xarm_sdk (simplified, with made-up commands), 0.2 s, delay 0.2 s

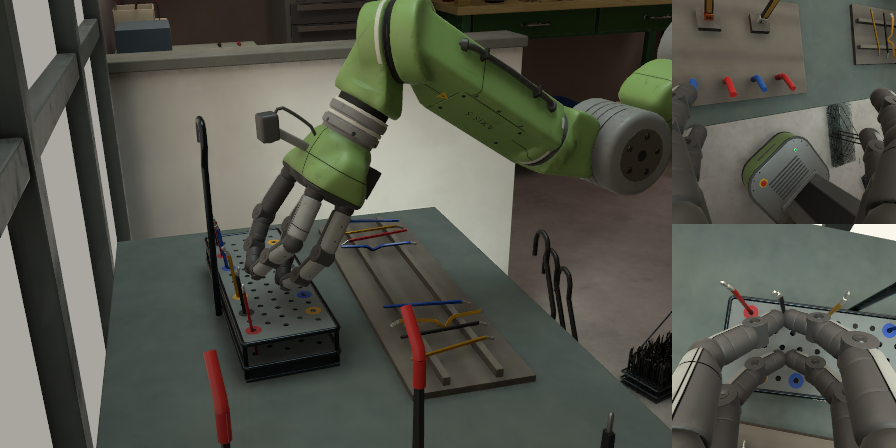R 654 -428 85, 51 -21 -84, -33 -94 4, 0, tips 18 -6 146, 18 7 147, -18 7 146, -18 -6 147. L 602 37 140, 11 -58 -81, -59 -69 41, 126, tips 18 74 147, 18 -74 147, -18 -74 147, -18 74 147. Base. Camera 1067 92 394, -65 -67 -37, -71 70 -3
right.set_servo_cartesian([653.5, -428.4, 85.4, 177.2, -33.2, -17.8])
right.set_gripper_position(0)
right.move_thumb(18.3, -6.3, 146.2)
right.move_index(18.4, 6.7, 146.5)
right.move_middle(-18.4, 7.1, 146.5)
right.move_ring(-18.4, -5.9, 146.5)
left.set_servo_cartesian([601.7, 37.5, 140.0, 152.9, -24.7, -28.2])
left.set_gripper_position(850)
left.move_thumb(18.4, 74.0, 146.6)
left.move_index(18.4, -74.1, 146.5)
left.move_middle(-18.4, -74.1, 146.5)
left.move_ring(-18.4, 74.1, 146.5)
base.move(0.0, 0.0, 0.0)

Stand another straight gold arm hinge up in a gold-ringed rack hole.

right.set_servo_cartesian([615.0, -397.4, 98.8, 154.4, -26.1, 25.4])
right.set_gripper_position(80)
right.move_thumb(18.3, -14.6, 146.1)
right.move_index(18.4, 13.8, 146.5)
right.move_middle(-18.4, 12.3, 146.5)
right.move_ring(-18.4, -12.4, 146.5)
left.set_servo_cartesian([601.3, 37.8, 140.3, 152.9, -24.7, -28.2])
